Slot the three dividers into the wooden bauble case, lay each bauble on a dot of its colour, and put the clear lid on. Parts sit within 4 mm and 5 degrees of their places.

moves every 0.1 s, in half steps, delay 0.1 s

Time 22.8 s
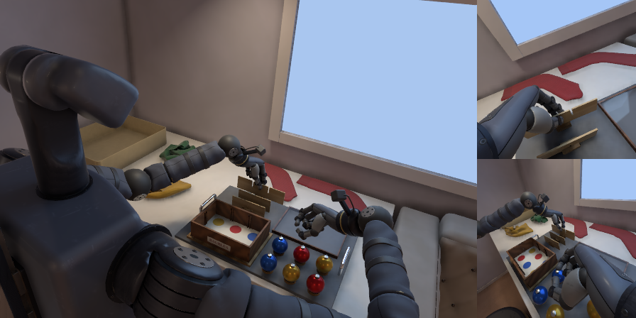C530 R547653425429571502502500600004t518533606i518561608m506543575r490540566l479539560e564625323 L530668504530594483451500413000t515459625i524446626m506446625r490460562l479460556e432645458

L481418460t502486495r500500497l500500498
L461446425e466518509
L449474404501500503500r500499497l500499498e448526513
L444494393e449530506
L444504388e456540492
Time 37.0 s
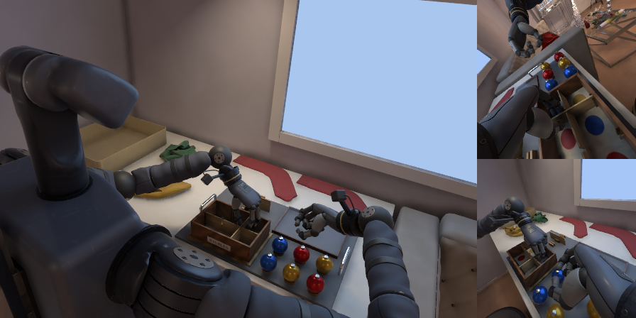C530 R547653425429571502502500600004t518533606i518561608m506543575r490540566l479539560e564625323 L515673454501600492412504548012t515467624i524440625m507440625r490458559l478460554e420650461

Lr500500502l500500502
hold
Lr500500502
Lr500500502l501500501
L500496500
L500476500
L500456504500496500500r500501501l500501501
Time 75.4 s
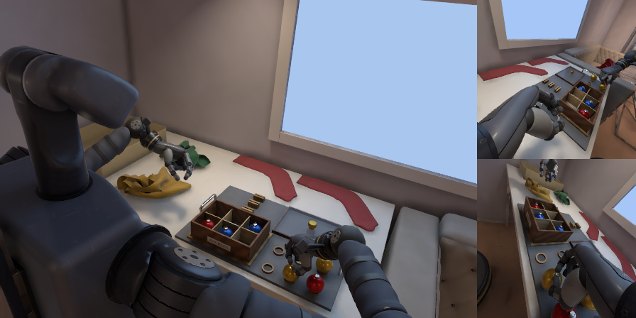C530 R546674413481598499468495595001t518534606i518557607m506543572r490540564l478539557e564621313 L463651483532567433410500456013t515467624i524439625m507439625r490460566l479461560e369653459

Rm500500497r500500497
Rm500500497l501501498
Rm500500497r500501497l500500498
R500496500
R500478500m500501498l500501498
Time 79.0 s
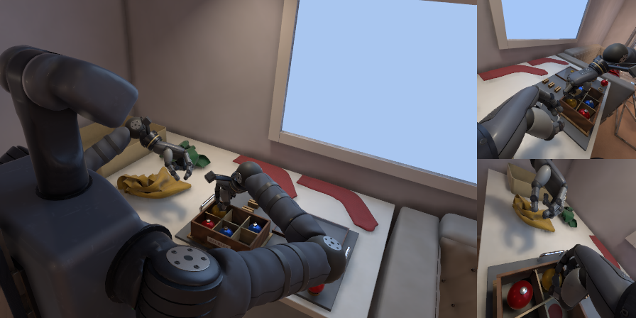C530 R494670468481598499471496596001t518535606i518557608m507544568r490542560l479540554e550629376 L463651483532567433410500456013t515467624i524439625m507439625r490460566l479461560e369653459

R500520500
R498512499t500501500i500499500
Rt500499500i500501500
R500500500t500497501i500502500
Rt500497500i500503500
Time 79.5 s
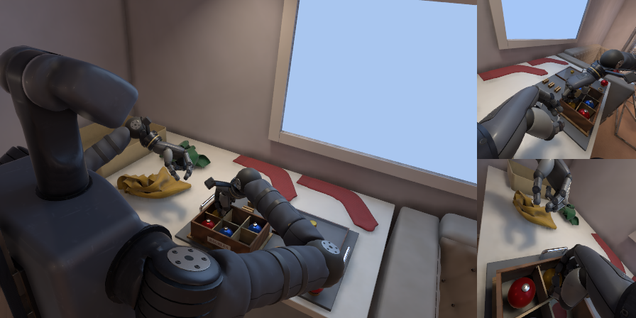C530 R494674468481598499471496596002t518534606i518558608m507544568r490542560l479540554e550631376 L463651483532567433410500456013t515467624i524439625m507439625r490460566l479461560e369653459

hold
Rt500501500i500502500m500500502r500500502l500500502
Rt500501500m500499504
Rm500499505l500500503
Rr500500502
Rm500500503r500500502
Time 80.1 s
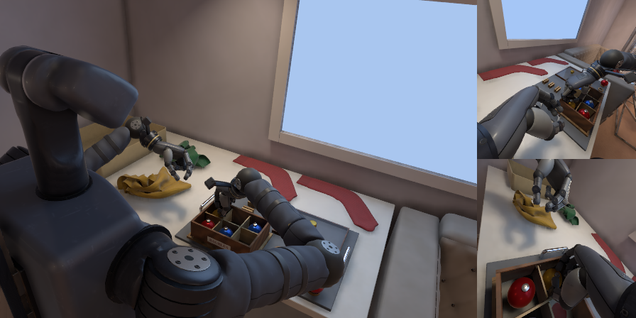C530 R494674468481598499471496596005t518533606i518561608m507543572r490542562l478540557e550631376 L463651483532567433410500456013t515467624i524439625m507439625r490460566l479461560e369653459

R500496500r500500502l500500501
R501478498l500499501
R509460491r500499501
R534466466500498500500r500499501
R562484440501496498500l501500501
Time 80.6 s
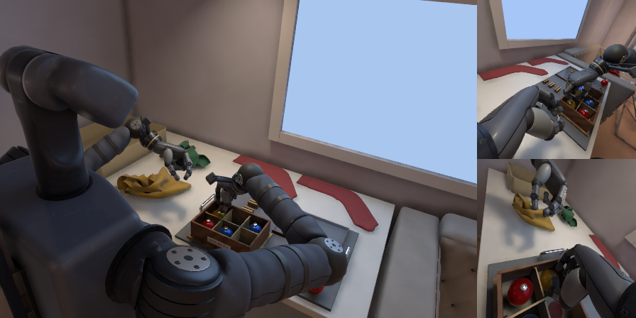C530 R496669467481598499471495595005t518533606i518561608m507543574r490541564l478539559e551629375 L463651483532567433410500456013t515467624i524439625m507439625r490460566l479461560e369653459

R579496425499496497500r500499501l501500501
R582498419498496499500
R582500419498494499500e536482408
R582500419496494498500
R584498420496494498500
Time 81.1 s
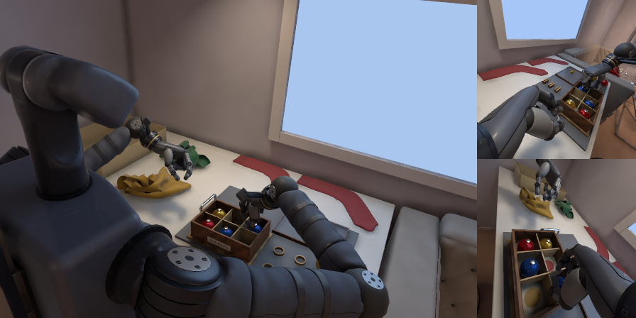C530 R518667446483599498467496594005t518533606i518561608m507543574r490540566l479539560e562626353 L463651483532567433410500456013t515467624i524439625m507439625r490460566l479461560e369653459

R585502418
R582502419498496499500
R582500419498494499500
R582502419496494498500
R583504422497496496500
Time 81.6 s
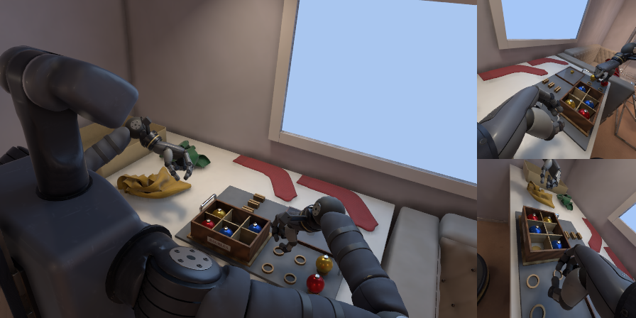C530 R541667424485599496462498593005t518533606i518561608m507543574r490540566l479539560e566622328 L463651483532567433410500456013t515467624i524439625m507439625r490460566l479461560e369653459

R579510425499496497500
R572516430e492478443
R557514444
R541510463
R519506481497498501500
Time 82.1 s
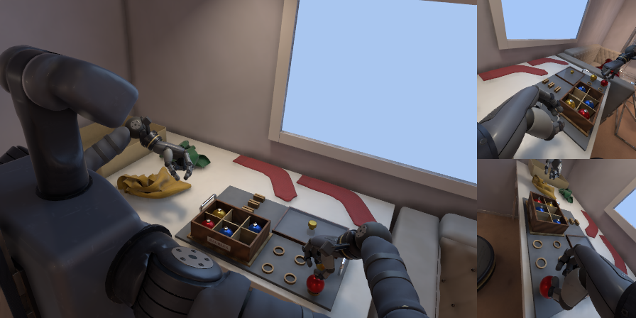C530 R559670406486599495460499592005t518533606i518561608m507543574r490540566l479539560e564617311 L463651483532567433410500456013t515467624i524439625m507439625r490460566l479461560e369653459

hold
hold
hold
hold
R499512502
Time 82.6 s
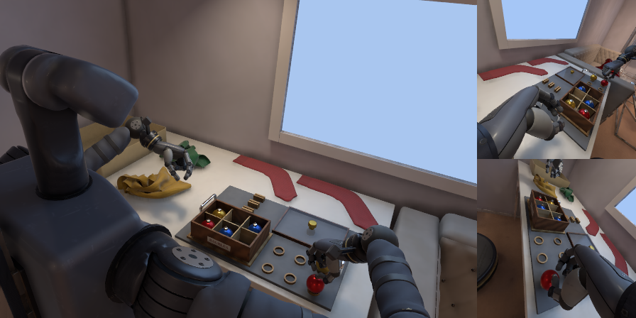C530 R561671404486599494459500591005t518533606i518561608m507543574r490540566l479539560e564617310 L463651483532567433410500456013t515467624i524439625m507439625r490460566l479461560e369653459

R499524502501500498500
R499520502
R502510501
hold
hold
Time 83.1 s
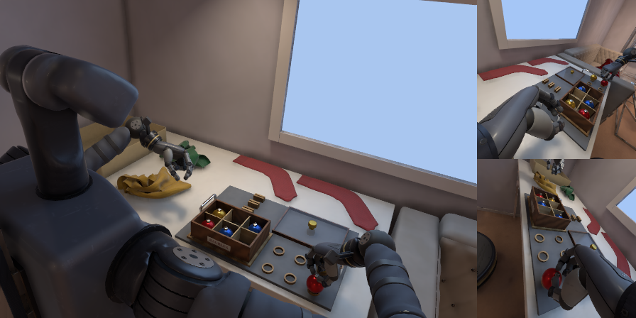C530 R561675405487599494460500591005t518533606i518561608m507543574r490540566l479539560e563618310 L463651483532567433410500456013t515467624i524439625m507439625r490460566l479461560e369653459

Rt500504500i500495500
hold
Rt500504500i501494499
Rt500499500i501499499
Rt500502498i501497497m500500498r500500499l500500498
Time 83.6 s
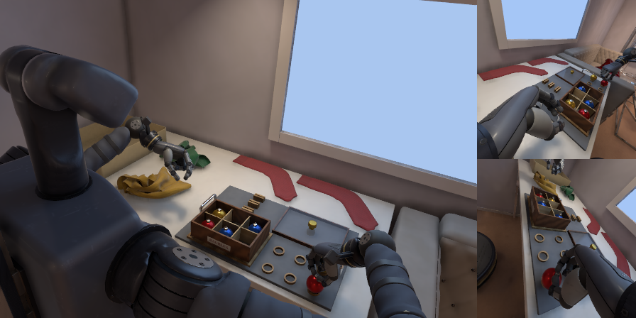C530 R561675405487599494460500591001t518535607i519558609m507543574r490540566l479539560e563618310 L463651483532567433410500456013t515467624i524439625m507439625r490460566l479461560e369653459

Rm500500497r500500497
Rt500504498i500496498m500500497l501500497
Rm500500497r500500497
Rm500500497r500500497l501500498
Rt500503499i500497499m500500497l500500498
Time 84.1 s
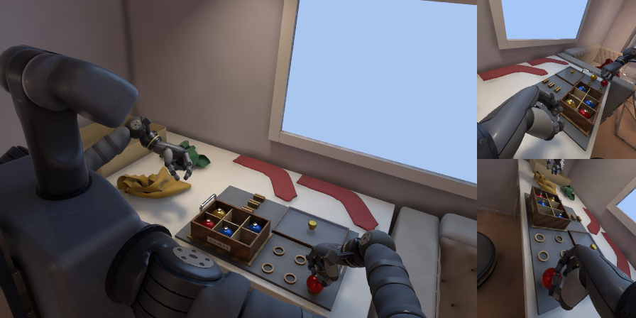C530 R561675405487599494459500591001t518535606i518557608m507543570r490540562l479539557e563618310 L463651483532567433410500456013t515467624i524439625m507439625r490460566l479461560e369653459

Rt500502499i500498499m500500497r500501498l500500498
R500496500l500501499
R498478499
R498456499m500500501
R496432503
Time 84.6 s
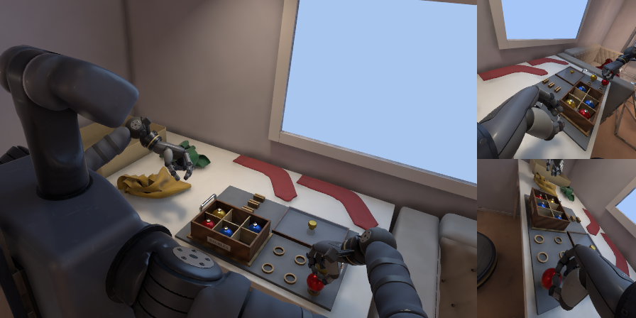C530 R561672405487599494459500591001t518534606i518557608m507543567r490541560l479540554e563617310 L463651483532567433410500456013t515467624i524439625m507439625r490460566l479461560e369653459

R491420509
R469438533
R444462561
R431484577e513508568
R424496582
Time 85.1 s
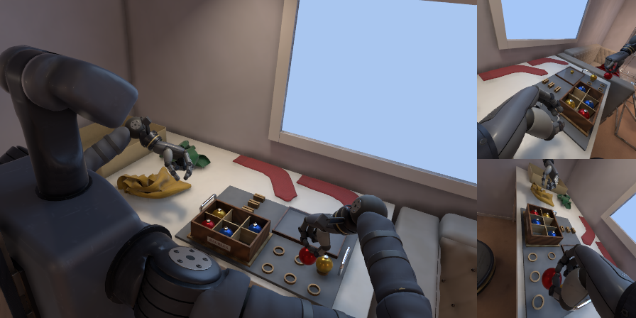C530 R553656414487599494460500591001t518535606i518557608m507543568r490541560l479540554e565616315 L463651483532567433410500456013t515467624i524439625m507439625r490460566l479461560e369653459

R421500583
R422498581
R424500582
R424500582t501503499e491508593
R424500582e486504593
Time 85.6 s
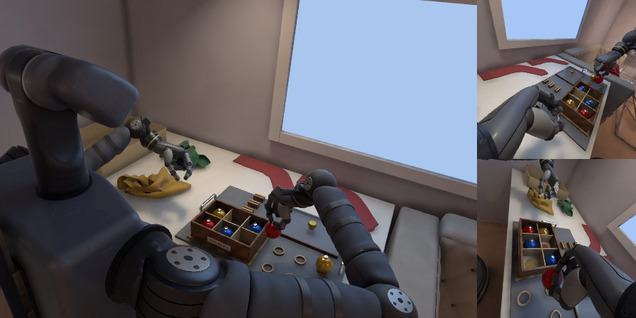C530 R531656436487599494459500591001t518535606i518557608m507543568r490541560l479540554e566620339 L463651483532567433410500456013t515467624i524439625m507439625r490460566l479461560e369653459

R422502581i501497499m500501499r500501500e479504593
R427504577r500501499l500500499e473508588
R434504571t500504499m500501498e471504580
R448506554t500504498i500496498r499501498e475500564
R464504537m500500498l500501499
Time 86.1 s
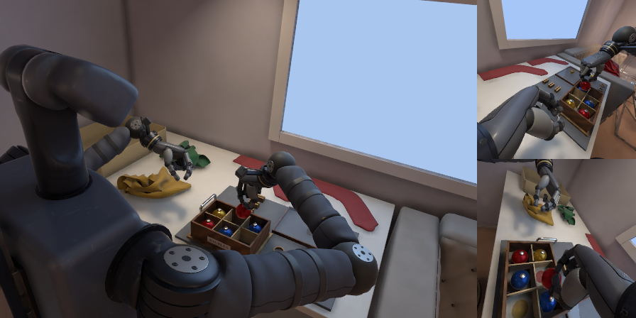C530 R512657457487599494459500591001t518535606i519558608m507545566r490542559l479540554e560621364 L463651483532567433410500456013t515467624i524439625m507439625r490460566l479461560e369653459

R483502518
R495500504
Rt500502499i500497499m500500501
Rr500499501l501499501
Rm500499502r500499502
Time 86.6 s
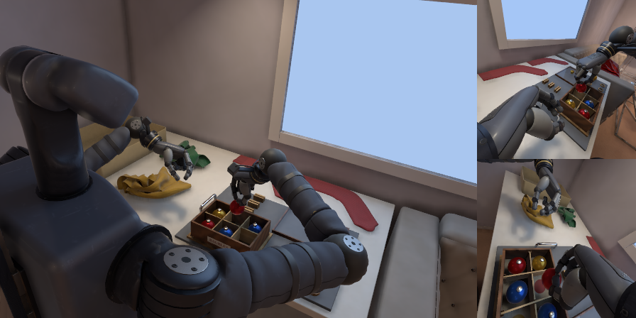C530 R508658460487599494459500591001t518535606i518557608m507544565r490542558l478541553e557621369 L463651483532567433410500456013t515467624i524439625m507439625r490460566l479461560e369653459

Rt501503499
hold
hold
R500516500500502500500
R500534500501504498500
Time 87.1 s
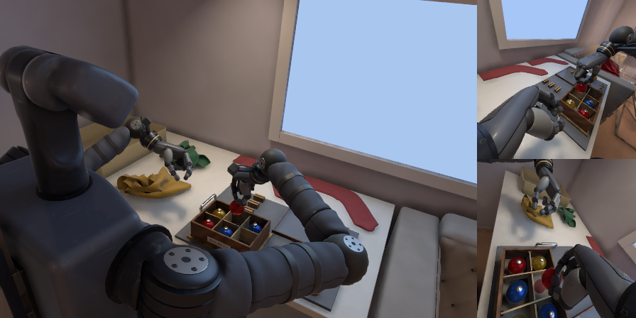C530 R508658460487599494460500591001t518535606i518557608m507543567r490541560l479540554e557621369 L463651483532567433410500456013t515467624i524439625m507439625r490460566l479461560e369653459

R501546498
R501550498
R500546500
R500538500
R500528500
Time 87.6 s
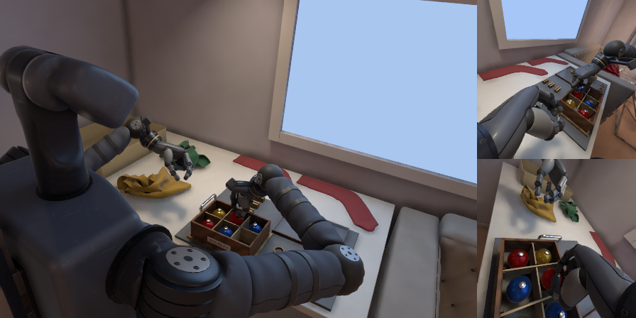C530 R508670460487599495461500592001t518535606i518557608m507543567r490541560l479540554e556626368 L463651483532567433410500456013t515467624i524439625m507439625r490460566l479461560e369653459

R498522499t500502499i500498499m500500501
R500512500t500501500i500499500m500500501
Rt500499500i500501500m500500499
Rt500497501i500502500m500500499
Rt500497500i500503500
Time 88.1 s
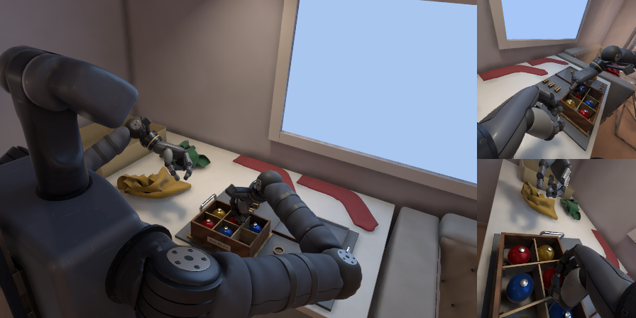C530 R508674460487599495461500592002t518534606i518558609m507543567r490541560l479540554e556629368 L463651483532567433410500456013t515467624i524439625m507439625r490460566l479461560e369653459

hold
hold
Rt500501500i500501500m500500503r500500502l500500502
Ri500501499m500500505r500500503l500499504
Rm499500506r500501503
Rr500500502l501499503
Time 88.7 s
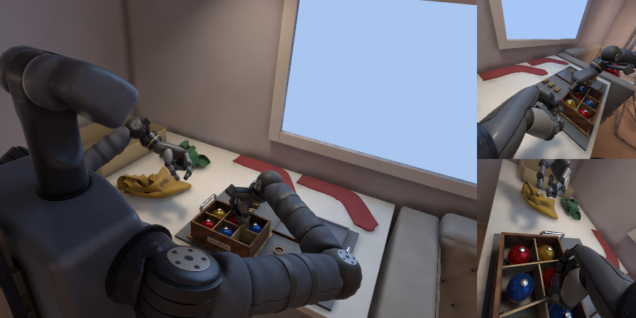C530 R509674460487599495461500592005t518532607i518561608m507543569r490541561l478540556e556629368 L463651483532567433410500456013t515467624i524439625m507439625r490460566l479461560e369653459

R500496500r500500502
R501478498m500500501
R506462494501502498500m500500501r500500502l500500501
R532466479498504495500r500499501
R563480459499504490500r500499501e527474453
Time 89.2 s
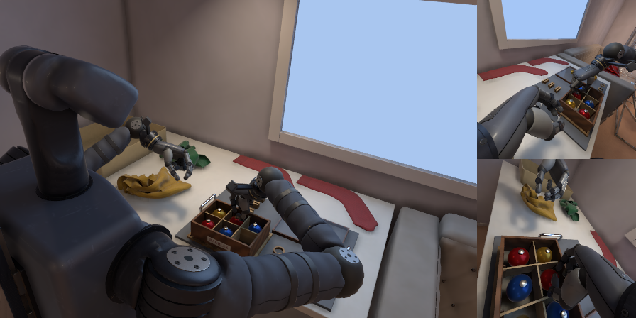C530 R509670460488599495462500592005t518533607i518562608m506543573r490541565l479539559e556627367 L463651483532567433410500456013t515467624i524439625m507439625r490460566l479461560e369653459

R583492447499506488500r500499501e531476437
R590498442499506488500
R592500443498506487500
R592500443498506487500
R590500442499506486500
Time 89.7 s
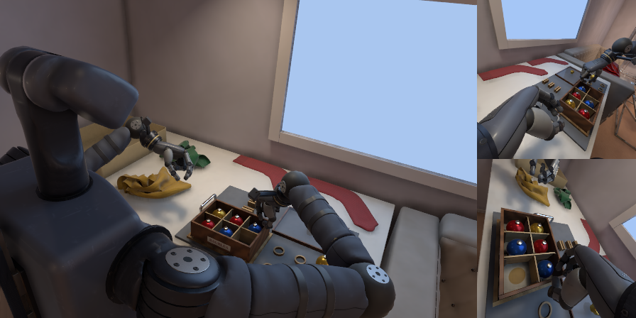C530 R529667448497600495466504594005t518533607i518562608m506543574r490540566l478539560e564622351 L463651483532567433410500456013t515467624i524439625m507439625r490460566l479461560e369653459

R592500443499506486500
R592500443498506487500e508480439
R589504444498506487500e505480439
R586508446499506490500
R578514451499504493500
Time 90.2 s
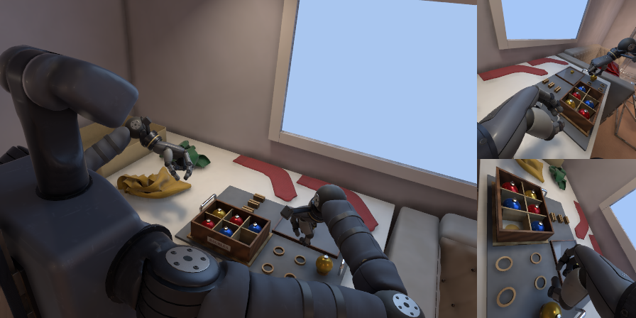C530 R557668431510599493473509596005t518533607i518562608m506543574r490540566l479539560e567617332 L463651483532567433410500456013t515467624i524439625m507439625r490460566l479461560e369653459

R561514463
R541512474499502497500
R521504486
hold
R500500500
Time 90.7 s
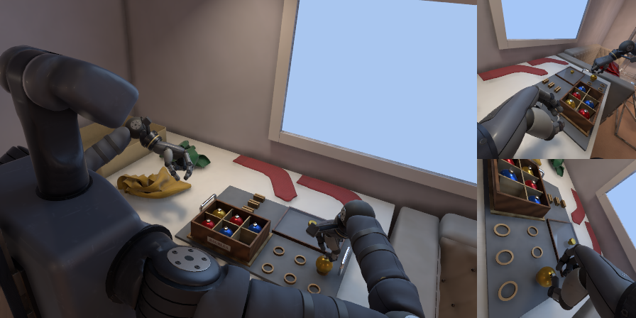C530 R571671422514599493476510597005t518533607i518562608m506543574r490540566l479539560e566617324 L463651483532567433410500456013t515467624i524439625m507439625r490460566l479461560e369653459

hold
hold
hold
R500512500
R499522502500498500500
R499520502
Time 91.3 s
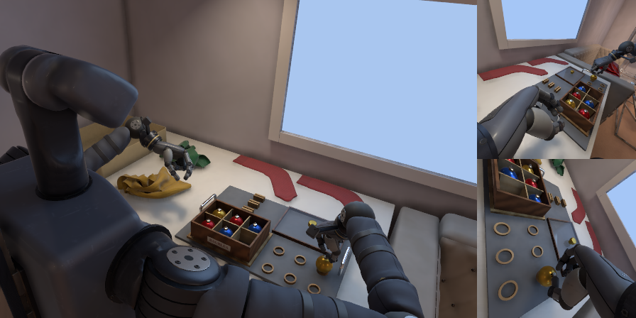C530 R571672422514599493476511596005t518533607i518562608m506543574r490540566l479539560e566617324 L463651483532567433410500456013t515467624i524439625m507439625r490460566l479461560e369653459

R502510501
hold
R498500499
Rt499504500i500496500
Ri500495500
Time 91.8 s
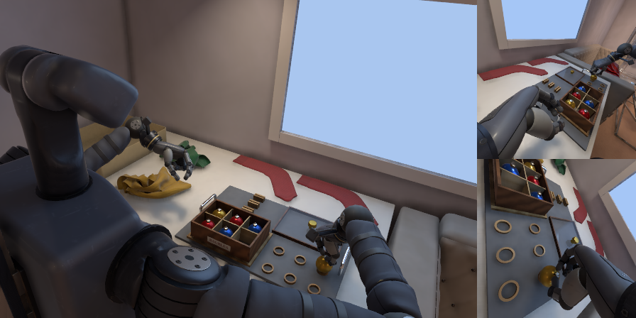C530 R571674422514599493475511596005t518533606i518562608m506543574r490540566l479539560e566618324 L463651483532567433410500456013t515467624i524439625m507439625r490460566l479461560e369653459

Ri500495500
Rt500498500
Rt500500498i500498498r500500499
Rt501502497i501497497m500500497r500500497l501500497
hold
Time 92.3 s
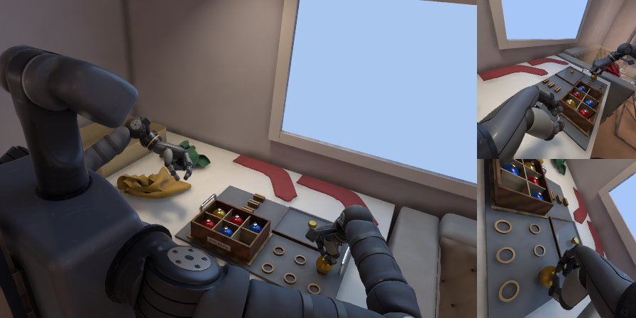C530 R571674422514599493475511596001t517534606i518558608m506543574r490540566l479539559e566618324 L463651483532567433410500456013t515467624i524439625m507439625r490460566l479461560e369653459

R500500500t501504499i501497499m500500497r500500497
Rt500502500m500500497r500500497l500500497
Ri500498500m500500497
Rm500501498r500501498l500501499
R500496500
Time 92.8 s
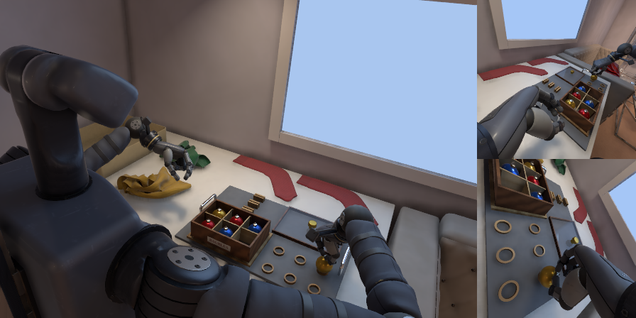C530 R571674422514599493475511596001t518535606i519558608m506543568r490540561l479539555e566618324 L463651483532567433410500456013t515467624i524439625m507439625r490460566l479461560e369653459

R500476500l500501500
R500450500
R493426501
R479418505e505470507
R443440517
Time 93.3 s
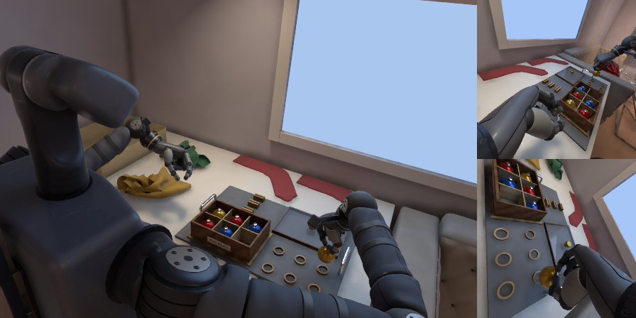C530 R570662422514599493475510596001t518535606i519558608m506544568r490541560l478540555e567615324 L463651483532567433410500456013t515467624i524439625m507439625r490460566l479461560e369653459

R408470528
R389490533
R384496533
R382500534i501497498
R384502533t500502499i501496498e495502572
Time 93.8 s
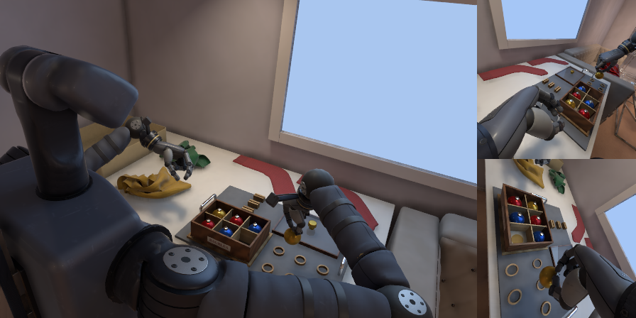C530 R544656430514599493475511596001t518535606i519558608m506544568r490541560l478540555e567614333 L463651483532567433410500456013t515467624i524439625m507439625r490460566l479461560e369653459

R389504533t500503499m500500499r500501499l501500499
R395506530t500502499
R418506522t500502500i500497499
R444506515
R471504507m500500501r500500501l500500501
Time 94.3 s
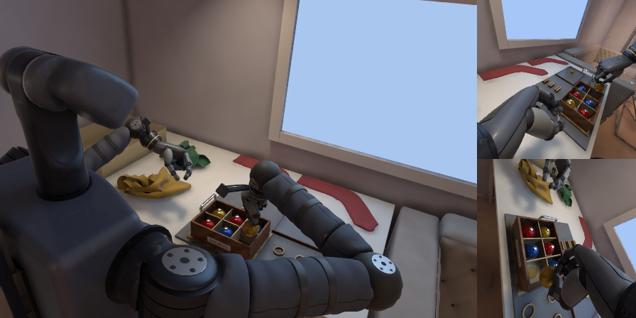C530 R517657437514599493475511596001t518535606i519557608m506544567r490542559l479540554e565616352 L463651483532567433410500456013t515467624i524439625m507439625r490460566l479461560e369653459

hold
hold
hold
hold
R500524500
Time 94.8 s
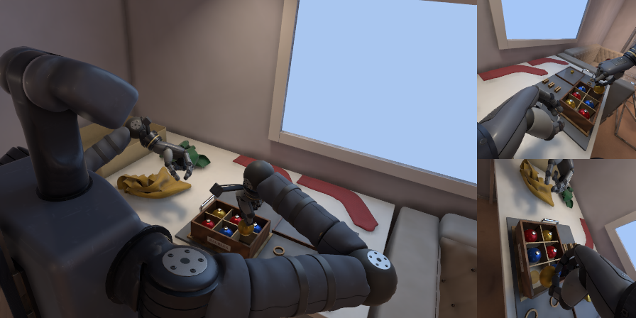C530 R515658438514599493475511596001t518535607i519557608m506544568r490542560l479540555e564617355 L463651483532567433410500456013t515467624i524439625m507439625r490460566l479461560e369653459

R500548500502502501500
R503560499
R503558499502500501500
R500548500
R498534499t500502499i500498498
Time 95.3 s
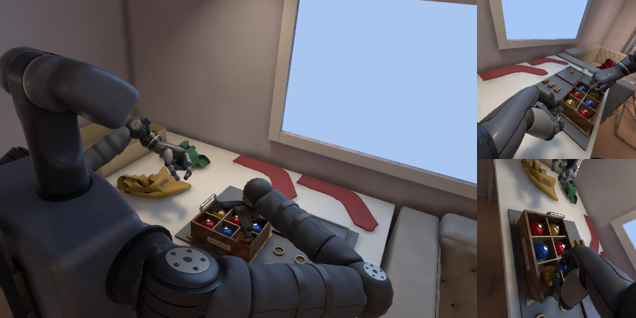C530 R515671438513599493476510597001t518535607i519557608m506544568r490542560l479540555e563623353 L463651483532567433410500456013t515467624i524439625m507439625r490460566l479461560e369653459

R500516500t500501500i500499500
R500504500t500499500i500501500
Rt500497500i500502500
Ri500503500
Ri500503500
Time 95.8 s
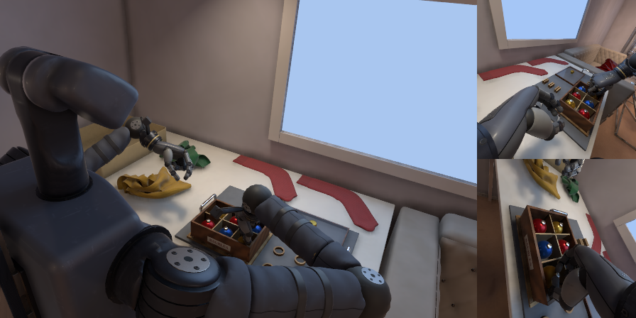C530 R515674438513599494476509597003t518533607i518559608m506544568r490542560l479540555e562625353 L463651483532567433410500456013t515467624i524439625m507439625r490460566l479461560e369653459

Rt500501500m500500502r500500502l500500502
Rt500501500m500500505
hold
Rm500500504r500500502l500500502
hold
R500496500r500500502
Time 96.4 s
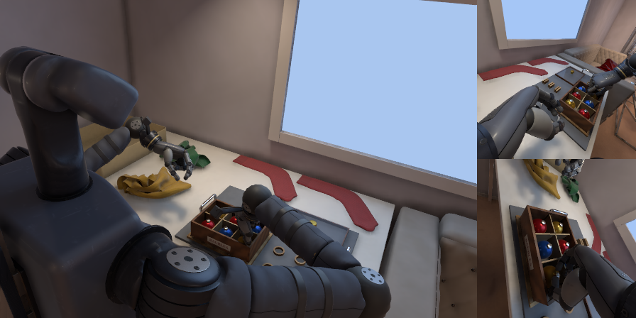C530 R515674438513599494476509597005t518533607i518561608m506544573r490541563l478540557e562625353 L463651483532567433410500456013t515467624i524439625m507439625r490460566l479461560e369653459

R500476500
R505454503501502503500t500496500i499504499r500499501l500499501
R534452514504508514500t499491501i498510499r500499501e509474482
R564460525508514527500t499491501
R589478537512520541500t499493501l501500501
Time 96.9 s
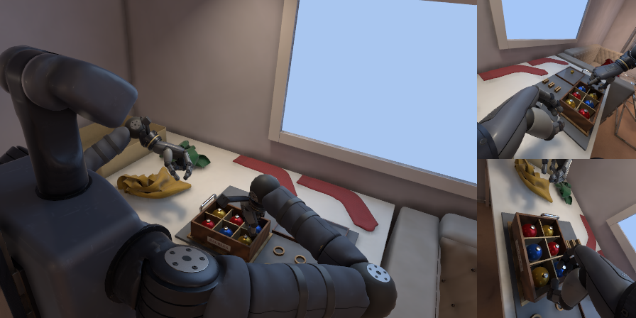C530 R518666439509599495478507597010t518529607i518565608m506544574r490541565l478539559e564621351 L463651483532567433410500456013t515467624i524439625m507439625r490460566l479461560e369653459

R604496543514524546500t500497499r500500501
R611502546516526547500t500499499
R610502545516526547500
R610506545516526547500
R607514546515524544500
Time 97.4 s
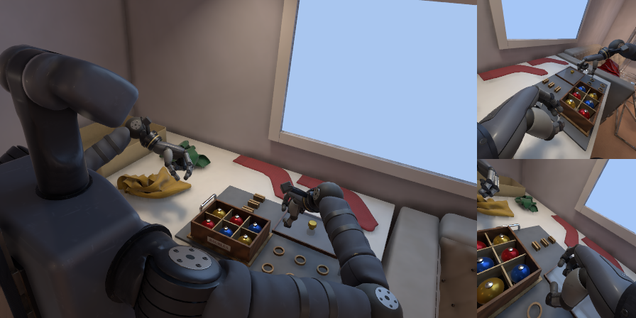C530 R546663453464593511503489599020t517523607i517571608m506544574r490541566l479539560e564625344 L463651483532567433410500456013t515467624i524439625m507439625r490460566l479461560e369653459

R598536541512520536500
R583554536509514525500
R558554527506510514500
R538542518502506508500
R519524508
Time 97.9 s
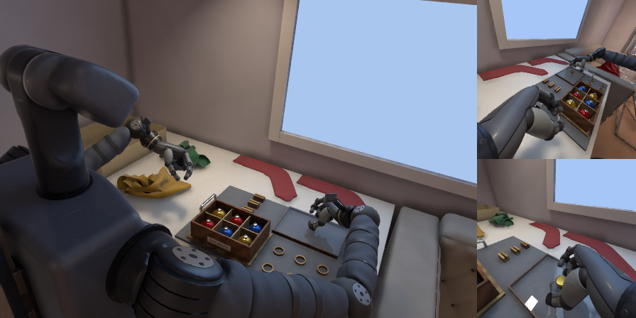C530 R568674463444579526521484596020t517523607i517571608m506544574r490541566l479539560e558635355 L463651483532567433410500456013t515467624i524439625m507439625r490460566l479461560e369653459

hold
hold
hold
R500500500500500500500
hold
hold
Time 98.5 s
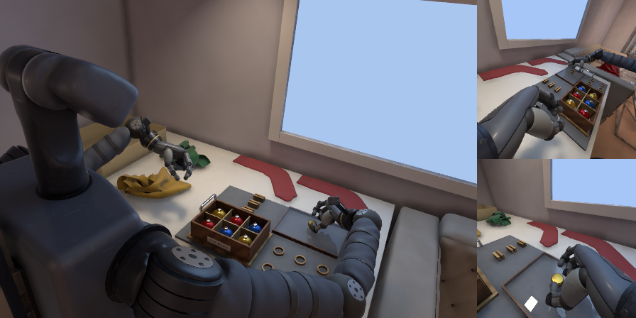C530 R569675464443578526522484596020t517523607i517571608m506544574r490541566l479539560e556636358 L463651483532567433410500456013t515467624i524439625m507439625r490460566l479461560e369653459

R498518499
R497534501t500504500i500496500
R499528502t500505500i500495500
R500510500
R498504499t500501500i500495500
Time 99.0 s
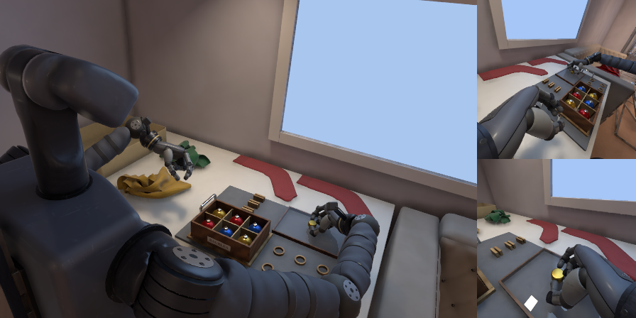C530 R569680464443578526522484596014t517526607i517567608m506544574r490541566l479539560e555638360 L463651483532567433410500456013t515467624i524439625m507439625r490460566l479461560e369653459

Rt500497500i501495500
Rt500499499i501498499
Rt500504498i501496498m500500498r500500497l500500498
R500498500i500498498m500500497
R500478500t500504499m500500497r500500497l501500497
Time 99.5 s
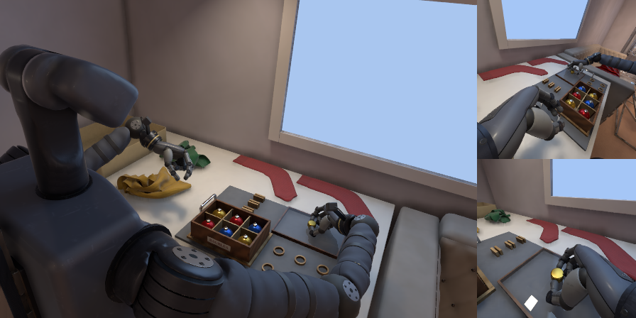C530 R569681464443578526521484596013t518526606i518565607m506544573r490541565l479539559e555638360 L463651483532567433410500456013t515467624i524439625m507439625r490460566l479461560e369653459

R500452500t500502499i500498499m500500497r500500497e517476486
R500426500t500502499i501497499m500500497l501500497e523466483
R496412498m500500497r500500497e521464482
R475416496t500502498i501496498m500500497r500500497l500500498e520470472
R450434491t500503498i500495498m500500497l500500498e520476463
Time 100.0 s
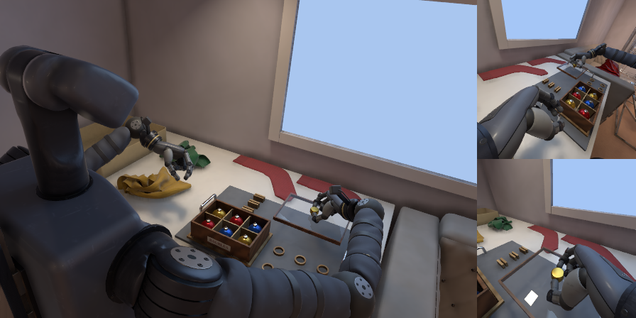C530 R568665464444578526522484596012t517527606i518566607m506544568r491540560l479539555e559633356 L463651483532567433410500457013t515467624i524439625m507439625r490460566l479461560e369653459

R424464489t500504498i500494498m500500497r499501497l500500498
R407486486t501505497i501493497m500500497l500501498
R399498484t500506497m500501498
R398498483m500501498r500501499l500501499
R398498483t501509497i502490497r500501499l500501499
